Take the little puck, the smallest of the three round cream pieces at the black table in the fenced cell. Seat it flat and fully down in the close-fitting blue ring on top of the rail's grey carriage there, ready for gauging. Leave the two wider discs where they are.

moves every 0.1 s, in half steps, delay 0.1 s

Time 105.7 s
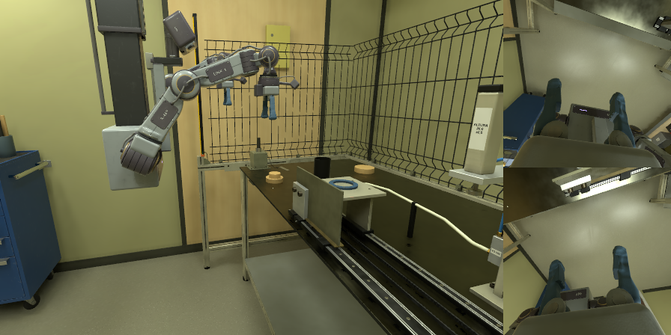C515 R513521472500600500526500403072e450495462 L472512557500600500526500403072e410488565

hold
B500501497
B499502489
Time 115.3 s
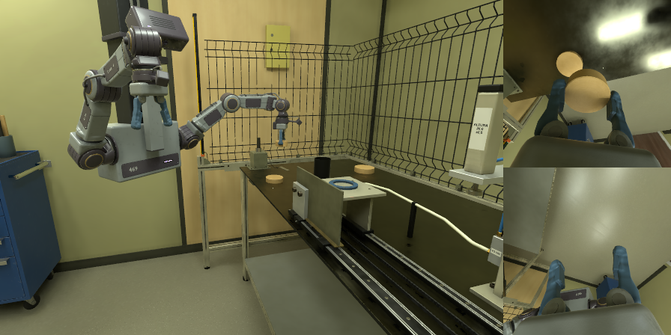C515 R440521410500600500443500418072e391495452 L537559587500600500474500403060e473509576

L510472482
L504488492
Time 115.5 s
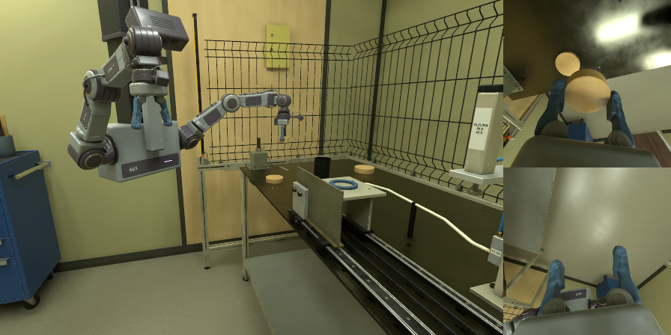C515 R440521410500600500443500418072e391495452 L538555585500600500474500403060e473509577

hold
hold
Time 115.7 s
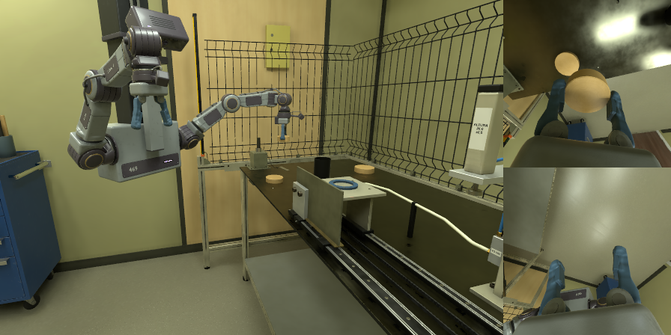C515 R440521410500600500443500418072e391495452 L539554584500600500474500403060e473510577

hold
B503497500
B509493500
B516487500
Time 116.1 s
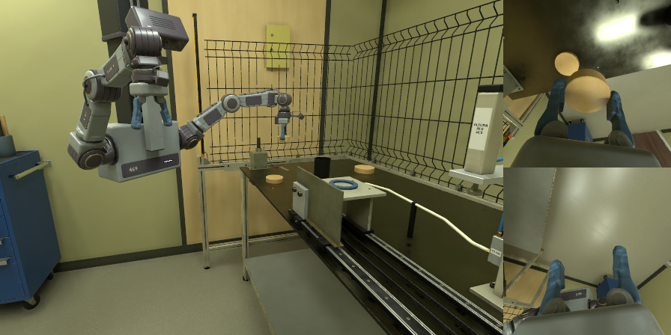C515 R440521410500600500443500418072e391495452 L539554584500600500474500403060e473509576

B522482500
B527477500
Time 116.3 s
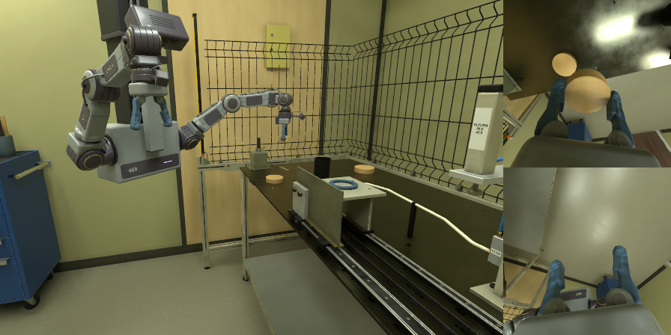C515 R441521406500600500443500418072e392495448 L540554580500600500474500403060e475509572

B533472500
B538468500
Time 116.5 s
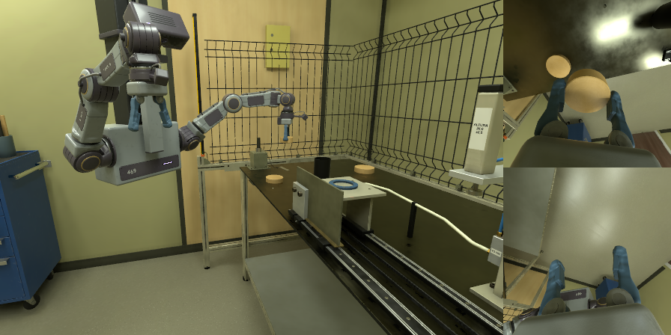C515 R443521399500600500443500418072e394495441 L542554573500600500474500403060e477509565

B542465500
B546462500
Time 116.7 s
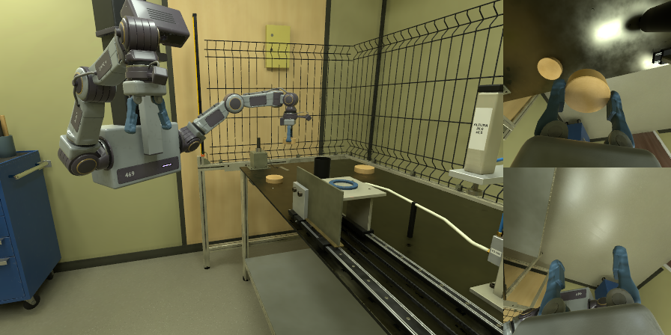C515 R446521389500600500443500418072e397495431 L544554563500600500474500403060e479509555

B549459500
B551456500
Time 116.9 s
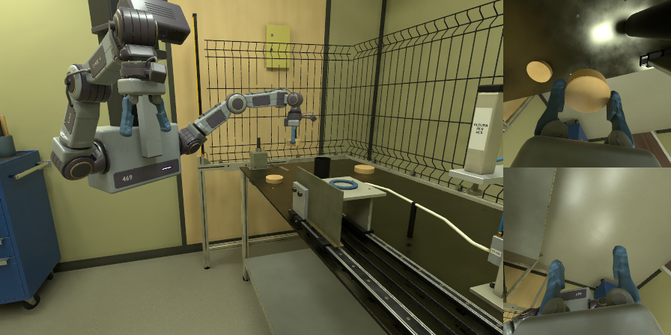C515 R449521377500600500443500418072e400495418 L548554551500600500474500403060e483509543

B553455500
B555455500
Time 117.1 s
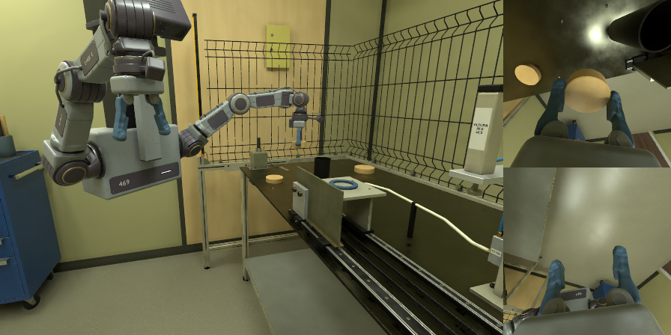C515 R453521362500600500443500418072e404495404 L552554536500600500474500403060e486509529

B555454500
B554454500
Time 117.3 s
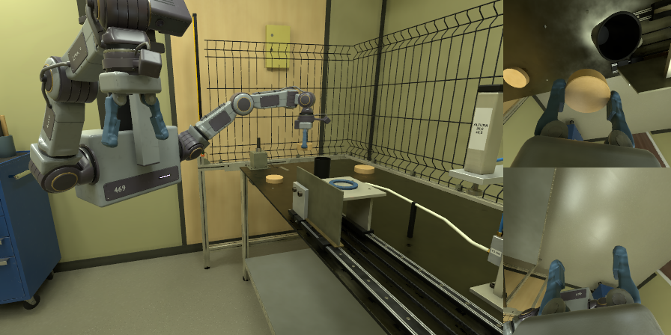C515 R457521347500600500443500418072e408495389 L556554522500600500474500403060e490509514

B552456500
B551458500
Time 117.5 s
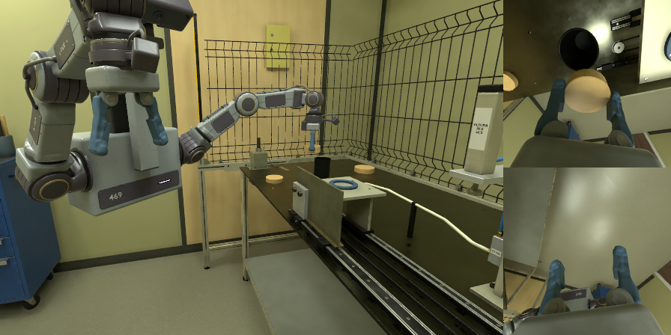C515 R461521332500600500443500418072e412495374 L560554506500600500474500403060e494509499

B548460500
B545462500
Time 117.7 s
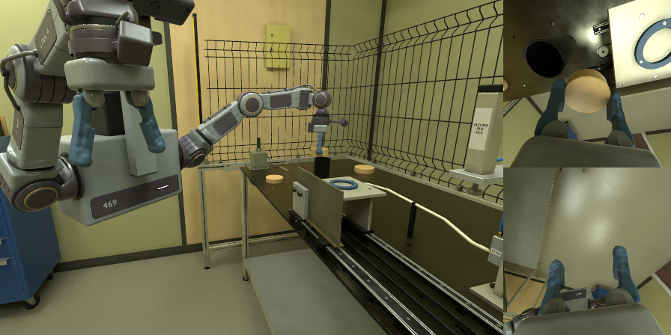C515 R465521318500600500443500418072e416495360 L564554493500600500474500403060e498509485

B541466500
B536470500
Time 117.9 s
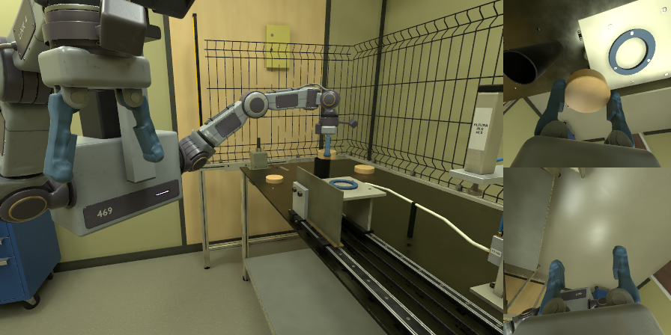C515 R469521306500600500443500418072e419495348 L567554480500600500474500403060e502509472

B531474500
B525478500
